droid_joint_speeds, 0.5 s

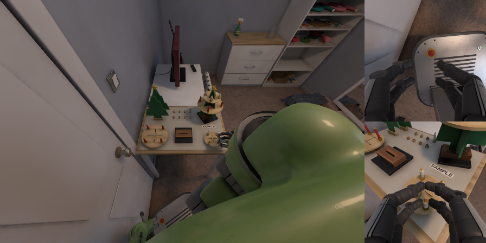R joints 84 -31 45 80 92 -116 40, 310 -462 857, 79 12 -60, 15 -99 0, 0, tips 18 -7 146, 18 6 146, -18 12 147, -18 -12 147. L joints -3 -33 30 35 18 -33 87, 154 173 480, 5 -8 -100, -11 -99 8, 39, tips 18 28 147, 18 -28 147, -18 -28 147, -18 28 147. Torso joints 734. Base. Head -31 53. Camera 94 -39 1573, 51 -31 -80, -52 -86 0

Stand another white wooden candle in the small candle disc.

[0.00, 0.04, -0.07, -0.05, -0.05, 0.08, -0.11, 1.00, 0.000, 0.000, 0.000, 0.000, 0.000, 0.000, 0.000, 0.000, 0.000, 0.000, 0.000, 0.000, 0.00, 0.00, 0.00, 0.00, 0.00, 0.00, 0.00, 0.69, 0.000, 0.000, 0.000, 0.000, 0.000, 0.000, 0.000, 0.000, 0.000, 0.000, 0.000, 0.000, 0.000, 0.000, 0.000, 0.000, 0.00, 0.00]
